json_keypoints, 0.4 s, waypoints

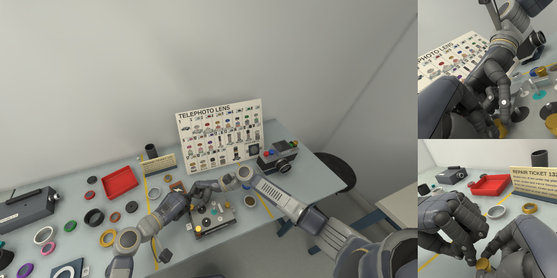R 386 23 71, -56 58 -59, 72 70 0, 5, tips 13 33 123, 16 62 126, 6 45 63, -10 43 56, -22 42 50. L 385 35 75, 35 -43 -83, -64 54 -55, 0, tips 21 -44 80, 20 -33 116, 7 -44 75, -10 -40 66, -22 -39 60. Base. Camera 106 -8 703, 71 -8 -70, -11 -99 0
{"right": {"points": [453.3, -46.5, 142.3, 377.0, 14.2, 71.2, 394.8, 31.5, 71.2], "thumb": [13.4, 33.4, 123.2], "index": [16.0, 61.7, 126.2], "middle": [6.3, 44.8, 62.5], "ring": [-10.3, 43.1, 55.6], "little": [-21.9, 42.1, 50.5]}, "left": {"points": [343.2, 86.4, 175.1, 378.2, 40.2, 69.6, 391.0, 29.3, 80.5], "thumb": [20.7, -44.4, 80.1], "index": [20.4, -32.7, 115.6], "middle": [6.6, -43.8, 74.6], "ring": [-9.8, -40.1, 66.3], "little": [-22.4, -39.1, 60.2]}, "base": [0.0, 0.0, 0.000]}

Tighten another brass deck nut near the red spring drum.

{"right": {"points": [450.4, -51.2, 140.7, 380.9, 17.1, 70.0, 396.3, 29.8, 70.0], "thumb": [23.6, 67.6, 107.0], "index": [23.7, 22.5, 104.7], "middle": [6.2, 44.9, 62.5], "ring": [-10.5, 43.3, 55.5], "little": [-21.2, 41.3, 51.2]}, "left": {"points": [354.8, 86.5, 167.8, 387.8, 38.0, 62.7, 399.8, 26.4, 73.7], "thumb": [21.2, -44.4, 80.4], "index": [14.4, -64.6, 127.5], "middle": [6.2, -43.0, 74.9], "ring": [-9.8, -40.1, 66.2], "little": [-22.4, -38.9, 60.4]}, "base": [0.1, 0.0, 0.000]}
